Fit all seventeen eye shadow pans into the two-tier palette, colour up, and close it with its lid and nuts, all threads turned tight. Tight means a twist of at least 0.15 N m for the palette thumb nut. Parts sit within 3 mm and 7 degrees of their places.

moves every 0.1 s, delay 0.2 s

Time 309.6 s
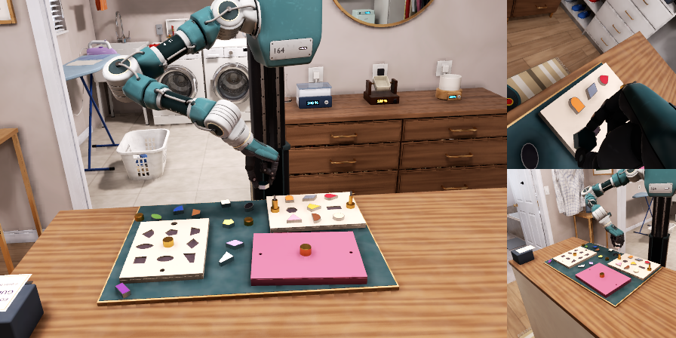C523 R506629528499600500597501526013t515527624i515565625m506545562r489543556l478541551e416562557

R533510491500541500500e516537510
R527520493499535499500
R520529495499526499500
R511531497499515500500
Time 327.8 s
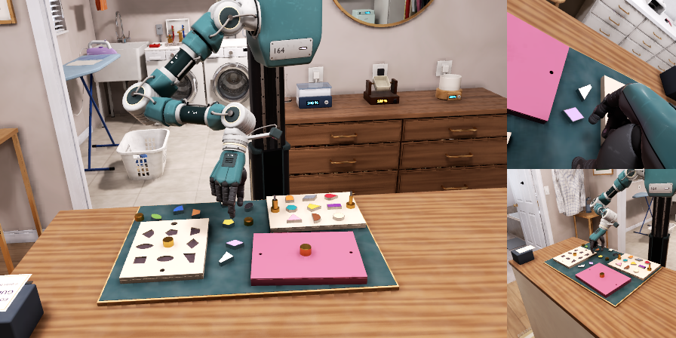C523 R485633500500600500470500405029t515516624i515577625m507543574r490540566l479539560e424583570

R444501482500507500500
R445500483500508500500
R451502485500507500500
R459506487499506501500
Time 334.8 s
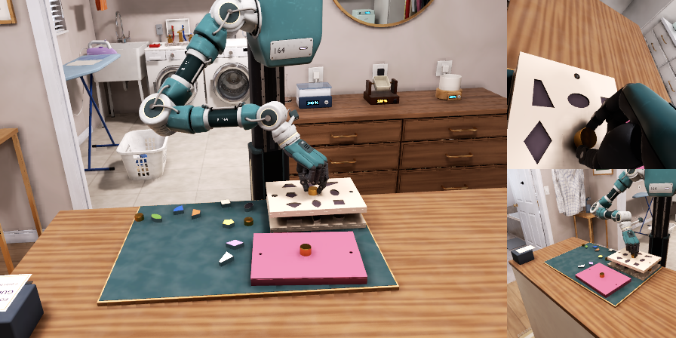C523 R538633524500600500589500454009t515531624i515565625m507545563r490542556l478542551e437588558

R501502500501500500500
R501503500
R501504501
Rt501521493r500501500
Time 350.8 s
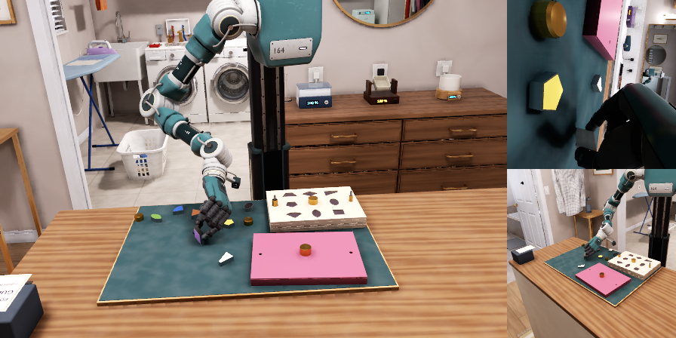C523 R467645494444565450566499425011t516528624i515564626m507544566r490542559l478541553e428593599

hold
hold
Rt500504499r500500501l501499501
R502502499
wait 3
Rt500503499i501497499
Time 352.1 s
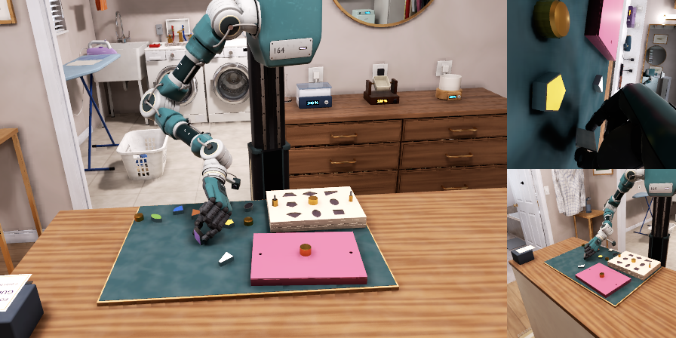C523 R467646494444566450566499425013t516526624i515565626m507543567r490542561l479540555e428593599

Rt500493500i500508500m500500502r500499502l500500501
R500501501t500488500i500513499m500499503r500499503l500500502
Rt500487500i500513499m499500505r500498503l500500503
R500500501i500508500m499500504r500500502
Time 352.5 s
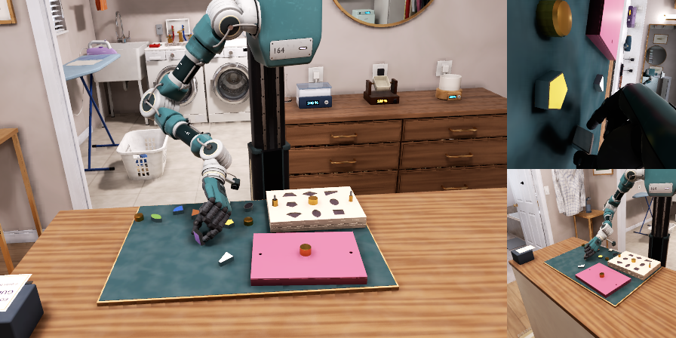C523 R467646495444566450566499425021t516521624i515571626m507543568r490541562l479540555e428593599

R501497500501500500500t500497500m500501503r500500502l500500502
R501494500502500498500m500500502
R501490498504500495500r500500502l500500501
R500488498506498492500m500500501
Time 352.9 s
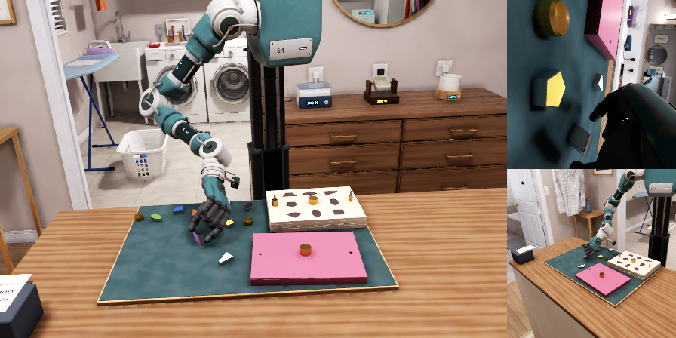C523 R467645495444566450566500425036t515511624i515581626m506543573r490540565l479540558e427593599

R499488499508491491500l500499501
R498492502509484492500
R498495502509481493500
R499497501509482493500
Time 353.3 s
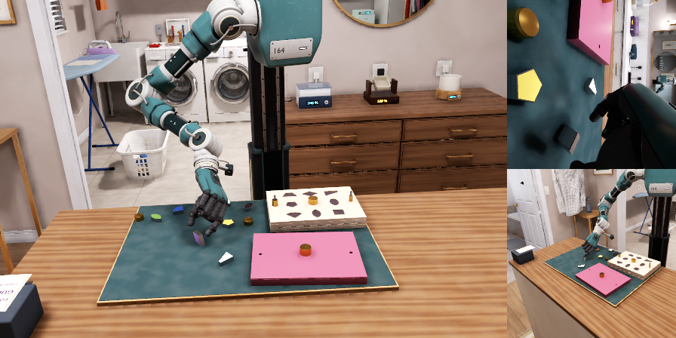C523 R466641495455576453572500431036t516512624i515581626m506543574r490540566l478539559e419584594

R500498501509483494500
R501499500509483494500
R501500500509484494500e490451466
R500500500508487496500
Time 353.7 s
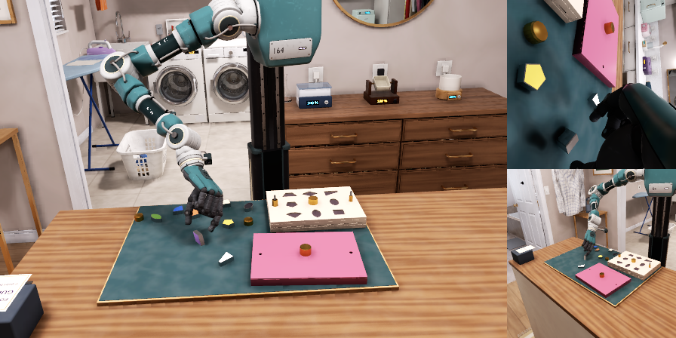C523 R465640496474585455588501452036t516512624i515581626m506543574r490540566l478539560e407563583

R500500500506490498500
R500500500505491499500e500481485
R500500500505492499500
R502500501506492498500
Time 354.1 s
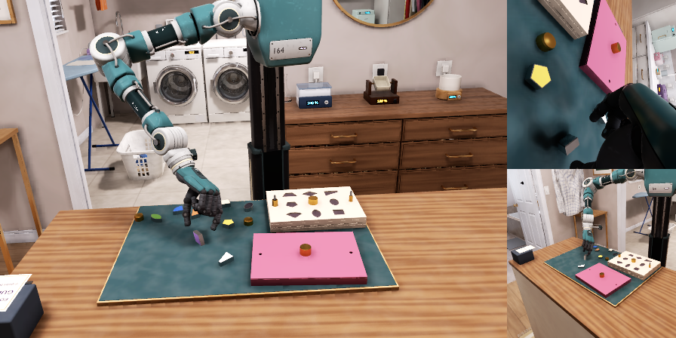C523 R465640496485591460595502468036t516512624i515581626m506543574r490540566l478539560e405548571

R503500501506491498500
R503500501507488498500
R502500499511481498500e505517497
R503500499514475498500
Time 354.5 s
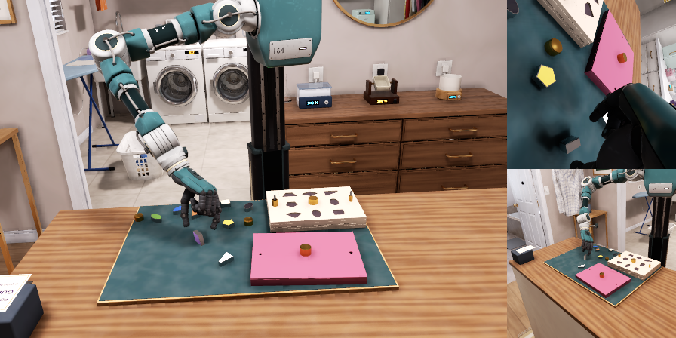C523 R464640497491594467598502480036t516512624i515581626m506543574r490540566l478539560e406546568

R503500499516473499500
R502500498516473502500
R502501498517473503500
R502503500514472504500
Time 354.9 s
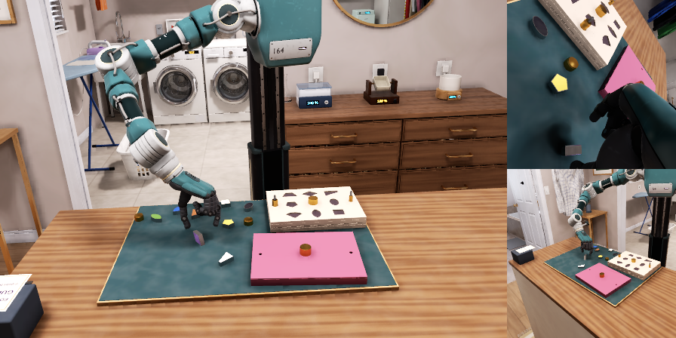C523 R465639497501599485599502514036t516512624i515581626m506543574r490540566l478539560e410556564

R501504502507470503500
R501504503502472502500
R501504503501479501500
R501503502500488501500
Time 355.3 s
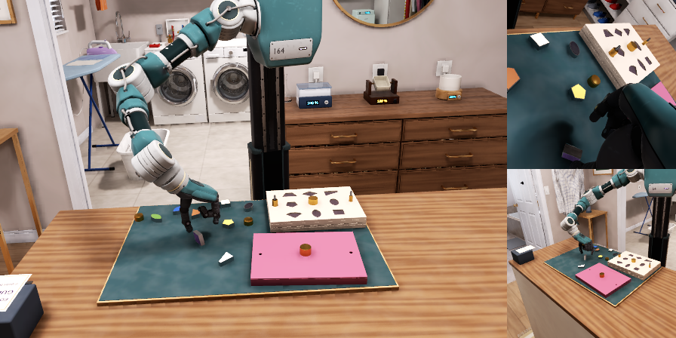C523 R465640497499600500585501553036t516512624i515581626m506543574r490540566l478539560e421566553

hold
hold
hold
R501500501500500500500
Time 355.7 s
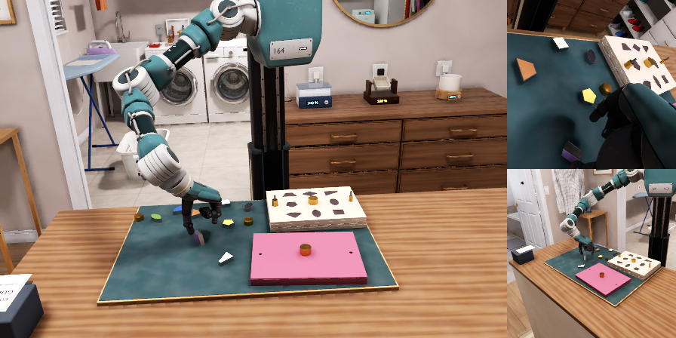C523 R465641497498600500576501566036t516512624i515581626m506543574r490540566l478539560e425568549

R501502500500502500500
R503507500500506500500
R504511500500508500500
R504511501
R503508503
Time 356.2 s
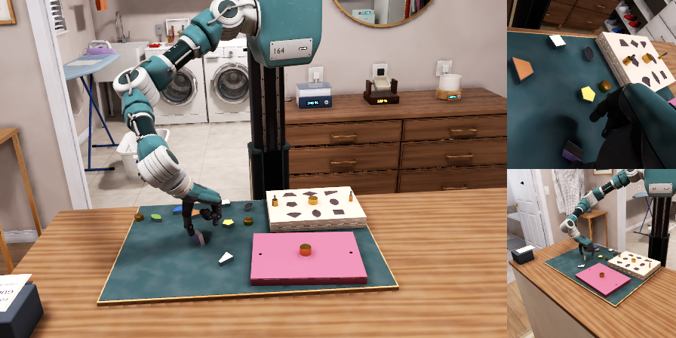C523 R466643497498600500579501561036t516512624i515581626m506543574r490540566l478539560e425568550

R504505504
R505502504
R506500504
R505499504
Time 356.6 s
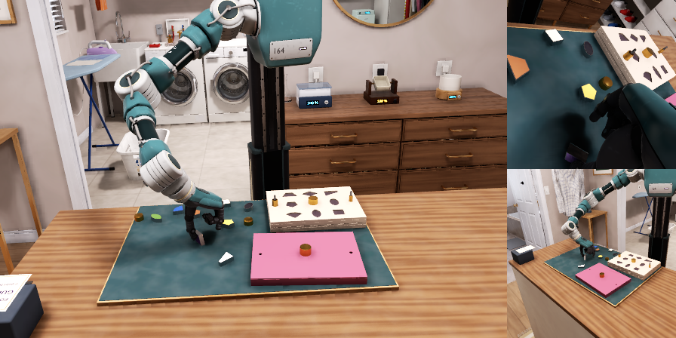C523 R467645497499600500580501559036t516512624i515581626m506543574r490540566l478539560e425570550

R505498504
R504498504
R504499504
R504498502
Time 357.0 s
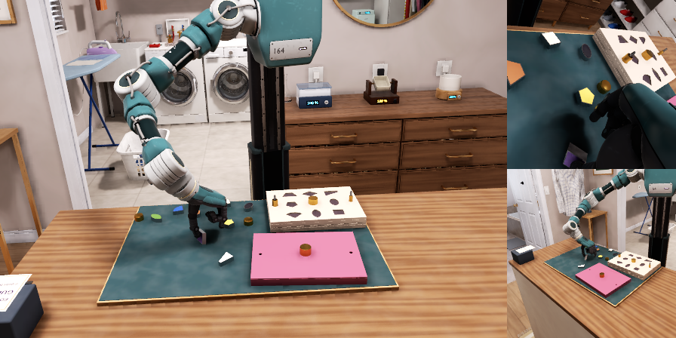C523 R469645499498600500580501559036t516512624i515581626m506543574r490540566l478539560e425570551

R501496501e497493498
R496495498
R491496494
R490498493
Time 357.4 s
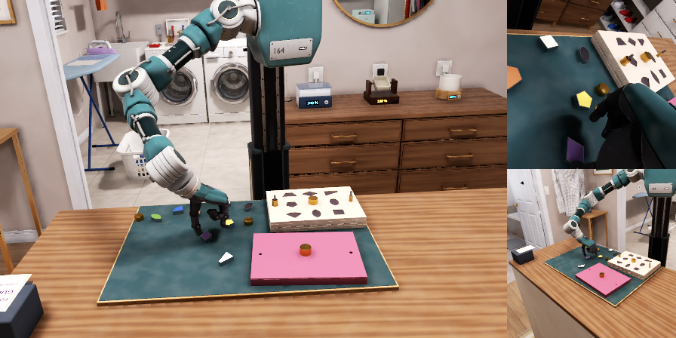C523 R470644499498600500580501559036t516512624i515581626m506543574r490540566l478539560e424569551

hold
R499500500
hold
hold
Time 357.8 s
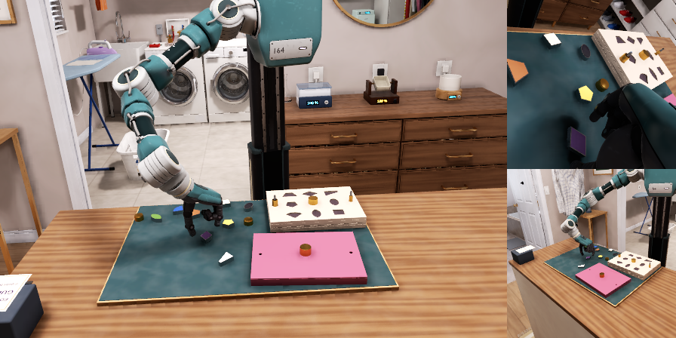C523 R467643497499600500580501559036t516512624i515581626m506543574r490540566l478539560e424568550

hold
hold
hold
R500500502
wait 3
R501506500500501500500t499505500i500495500
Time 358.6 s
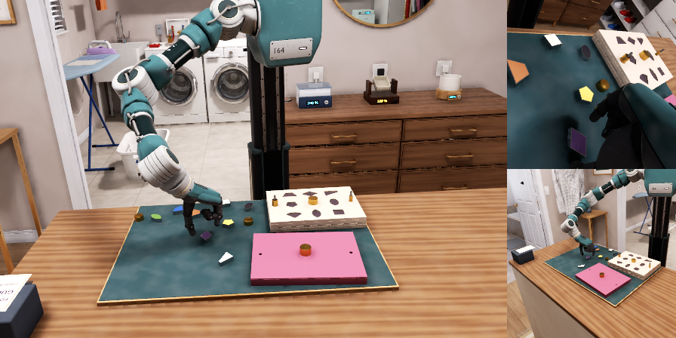C523 R466642497499600500580501559036t516512624i515581626m506543574r490540566l478539560e424568550

R501511500501502501500
R501513501i500495500
R501511501500501500500t500504500i500494500
R501508501t500504500i500494500
R501505501t500504500i500494500
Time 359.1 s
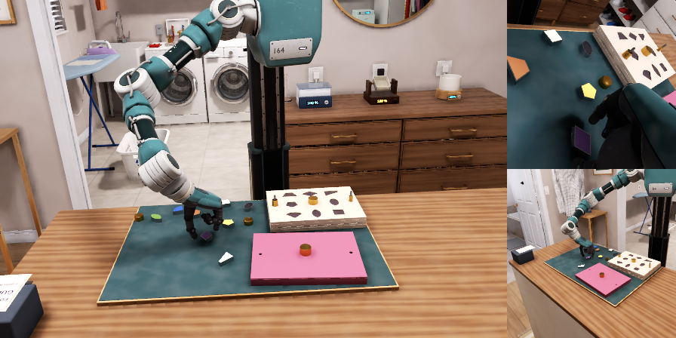C523 R466646497498600501581501558029t515516624i515577626m506543574r490540566l478539560e425569550

Rt500504500i500493500
Rt500504500i500493500
Rt500504500i500493500
Rt500505500i500493500
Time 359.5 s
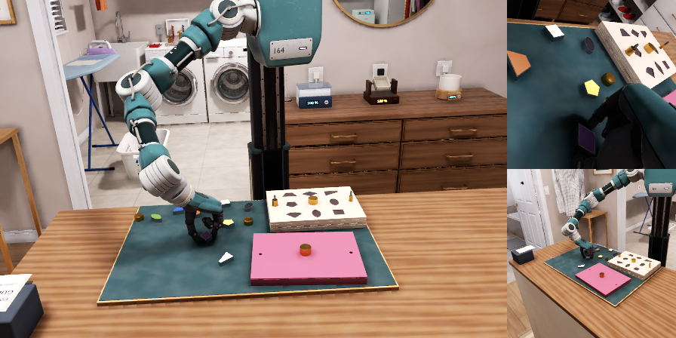C523 R466648497498600501582501558021t515520624i515570626m506543574r490540566l478539560e426570550

Rt500505500i501493500
Rt500505500i501493500
Rt500503499i501495498
Rt500508498i501491497m500500497r500500497l501501498
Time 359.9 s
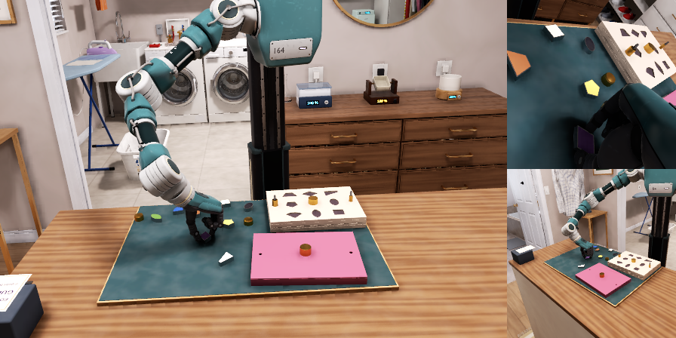C523 R467648497498600501582501558013t515525625i515562626m506543574r490540566l478539560e426570550

Rt501510497i501491496
Rt501511497i501490497m500500497l501501497
Rt501511498m500500497r500500497
Rt501510498m500500497l500500498
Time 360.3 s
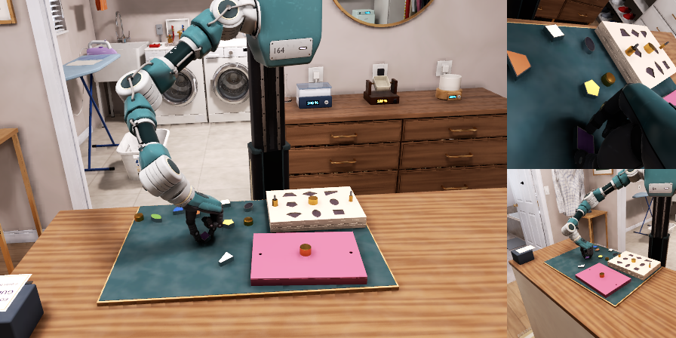C523 R466648497498600501582501558012t515525624i515560626m506544572r491540564l479540558e426570550

Rm500500497r499500497l500500498
hold
Rm500500497r500500497l500501498
R500499501
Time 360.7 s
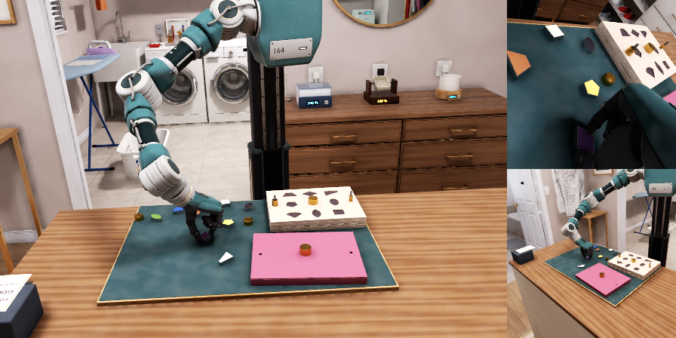C523 R467648497498600501582501558012t515525624i515561626m507544568r490540560l479540555e426570550

R500496501
R500494500m500500497r500501498l500501498
R501493500
R501493501
Rm500501498r499501499l500500499
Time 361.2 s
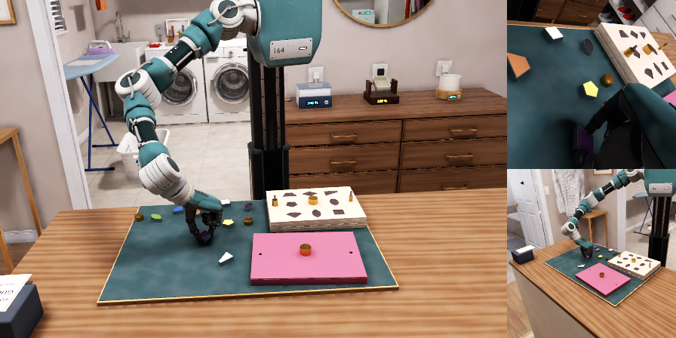C523 R466647497498600501582501558012t515525624i515561626m507544566r490540558l478541553e425570550

hold
R501500501
Rr500502499
hold
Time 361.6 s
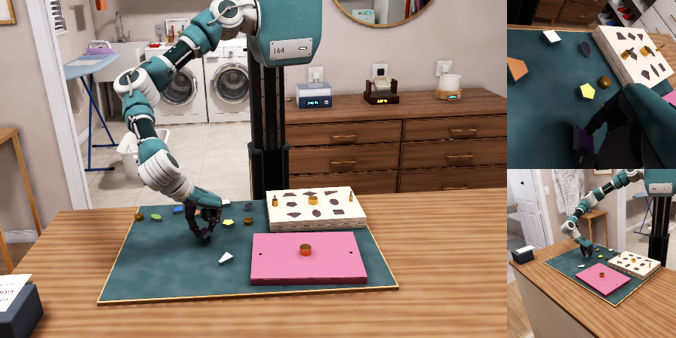C523 R466645497498600500582501558013t515525624i515561626m507545563r490542557l478542551e425569550

hold
R503486502500498500500
R507473504500496500500
R518466510499489500500
R529470517500482500500
R538478522500477500500
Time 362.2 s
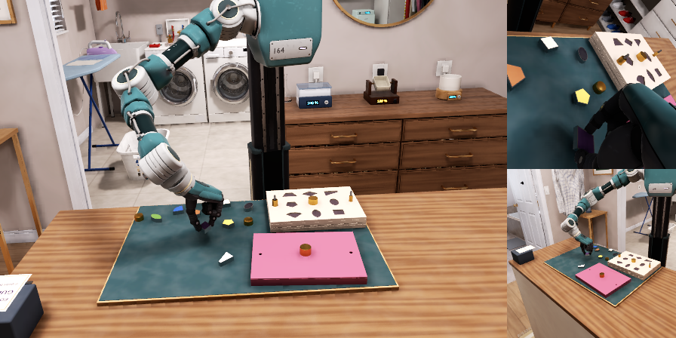C523 R468639498498600501580501560013t515525624i515561626m507545562r490543556l478542551e423567550

R542487524500474500500
R544495525500473500500e517507484
R545499526500473501500
R545500526500473501500
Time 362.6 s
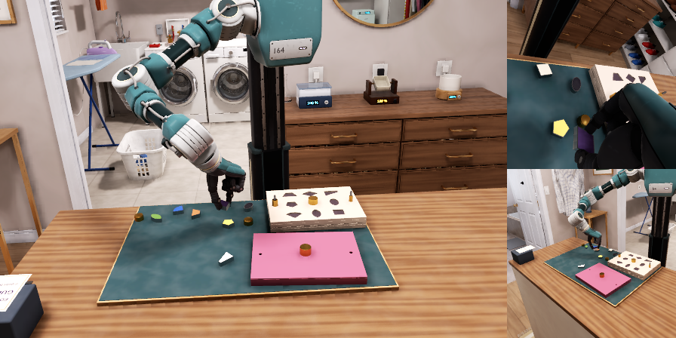C523 R482629506498600499558501581013t515525624i515561626m507545562r490543556l478542551e426567547

R545500526500473500500
R545500526501472500500
R545501526501472500500e535507478
R546500526500473500500e537496472
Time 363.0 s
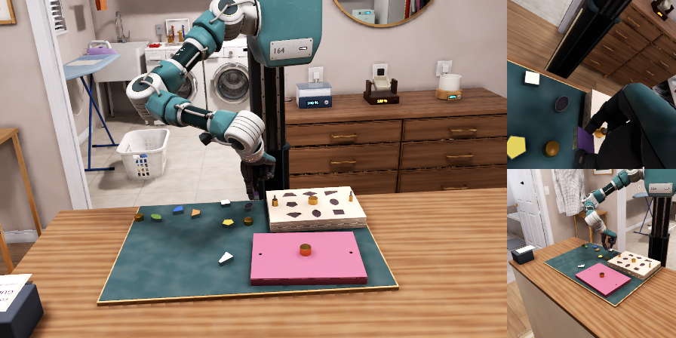C523 R500629517498600498522502597013t515525624i515561626m507545562r490543556l478542551e437572540

R545500526500473500500e540487468
R545501527500473500500e545488470
R544503527500473500500e550489474
R541510525501475500500e551494481
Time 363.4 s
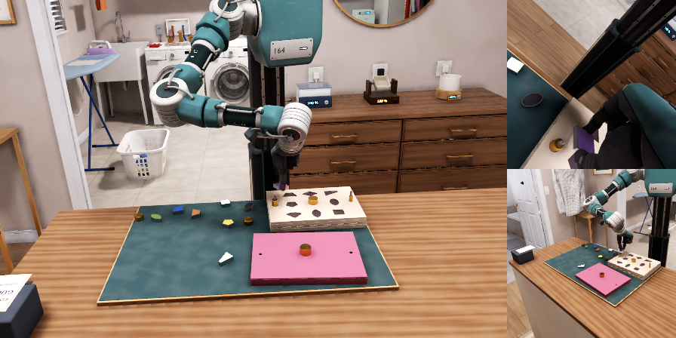C523 R518629527498600498482501598013t515525624i515561626m507545562r490543556l478542551e453572530

R534518521501479500500e547495487
R521524513500488500500e531500494
R509522506499495500500
R501515502
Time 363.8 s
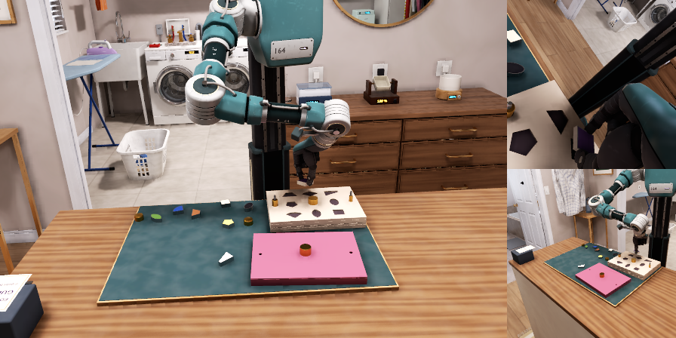C523 R533632536497600498451500587013t515525624i515561626m507545562r490543556l478542551e474570522

hold
Rt502510498
hold
hold
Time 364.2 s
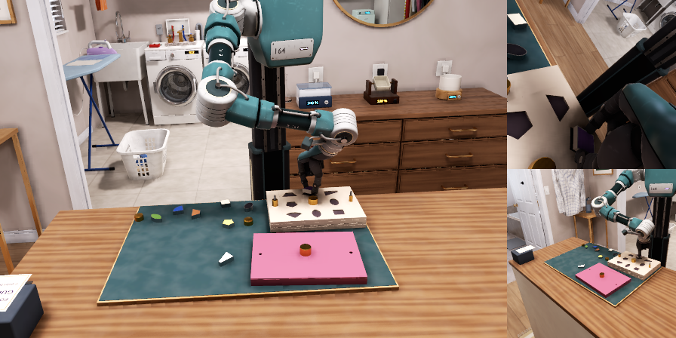C523 R536639538497600498445501583013t515525624i515561626m507545562r490543556l478542551e478572523

R500503501
R499506501
R499506501
R499503501
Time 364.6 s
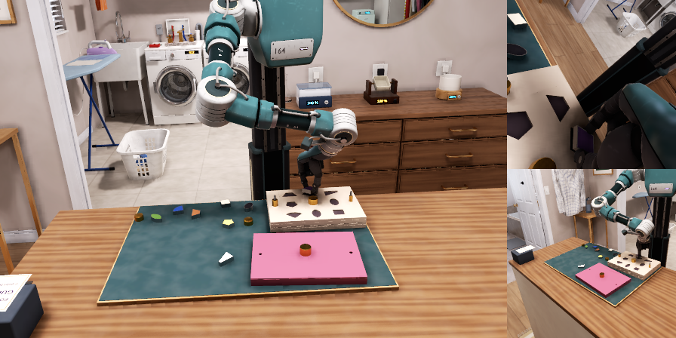C523 R536639538497600498445501583013t516525624i515561626m507545562r490543556l478542551e478572523

R500502501
R500502500
R501502500
R502501501
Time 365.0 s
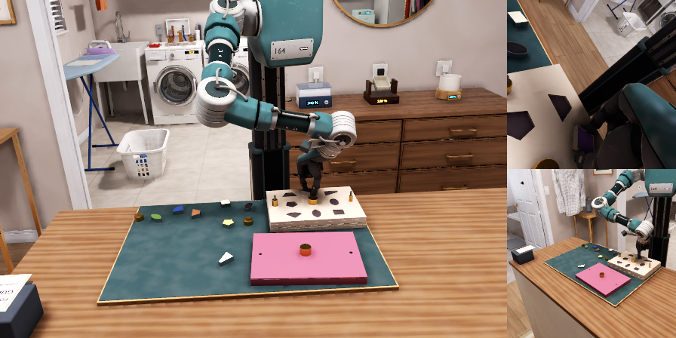C523 R536641538497600498445501583013t516525624i515561626m507545562r490543556l478542551e478572523

R501501502
hold
hold
R500501501
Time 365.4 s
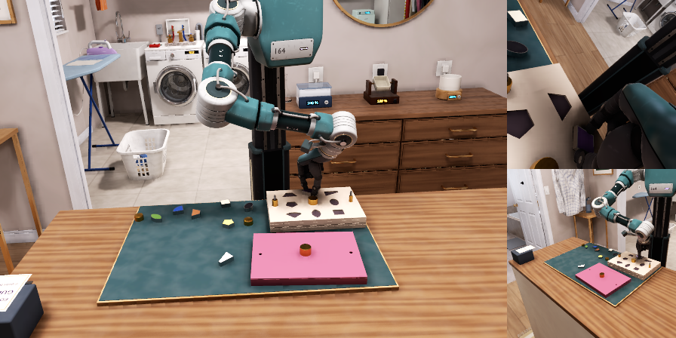C523 R536641538497600498445501583013t516525624i515560626m507545562r490543556l478542551e478573523

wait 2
Rt500505499i501495499
Rt500499500i500499500
Ri500501500
Rt500499500i499502500
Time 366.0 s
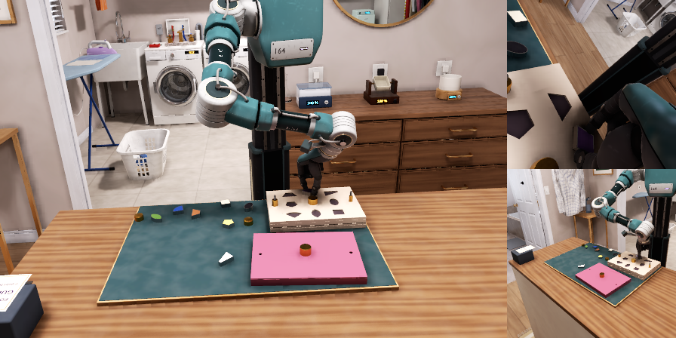C523 R536641539497600498445501583013t516525624i515561626m507545562r490543556l478542551e478573523

Rt500498500i499503500
Rt500497500i499503500
R500501501t500492500i500513499m500499504r500498503l500499501
Rt500488500i500521499r500499503l501498505
